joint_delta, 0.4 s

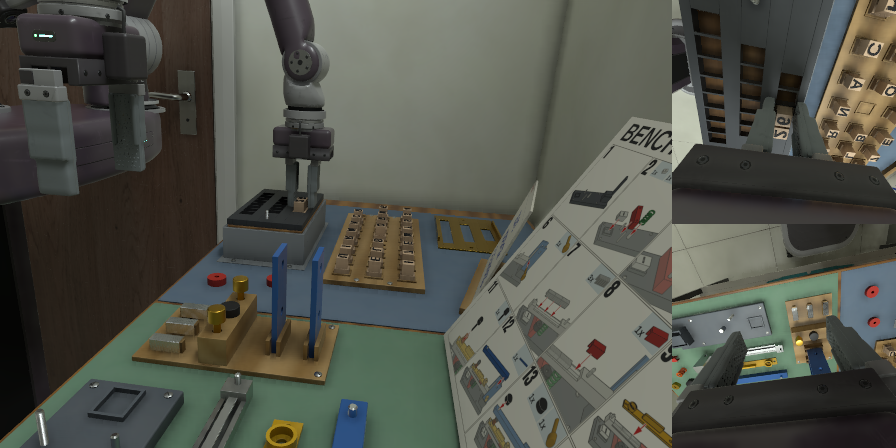R joints 10 -7 17 136 0 35 -10, 281 -226 199, 0 0 -100, -1 100 0, 94. L joints -4 20 30 109 0 21 -86, 387 167 80, 0 0 -100, 100 1 0, 24. Torso joints 698. Base. Camera 551 -617 292, -12 95 -30, 99 15 5

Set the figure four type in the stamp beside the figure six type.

R499501500499500500501500 L526495472479501553474500 B500500500
